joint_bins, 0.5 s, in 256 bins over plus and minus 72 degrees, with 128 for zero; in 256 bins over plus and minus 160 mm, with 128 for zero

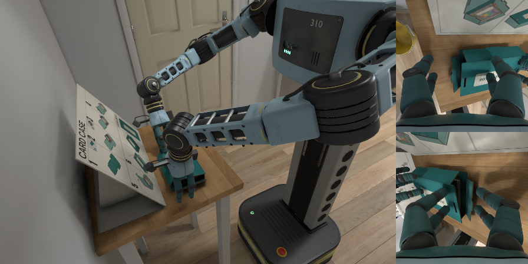R joints 49 42 -59 78 -87 69 -67, 526 -148 44, 1 57 -82, -1 -82 -57, 48, tips 19 -32 131, 19 32 131, -19 31 131, -19 -32 131. L joints 87 18 -111 72 -79 53 -41, 547 21 55, 7 -27 -96, -3 -96 27, 100, tips 18 59 133, 19 -58 134, -19 -57 134, -19 57 134. Torso joints 753. Base. Camera 647 483 572, -29 -75 -60, -91 41 -8

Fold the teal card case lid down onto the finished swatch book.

128 128 128 128 128 128 128 109 128 128 128 128 128 128 128 128 128 128 128 128 125 134 132 131 132 125 121 180 128 125 125 128 126 124 128 125 123 128 132 123 128 128 128 128
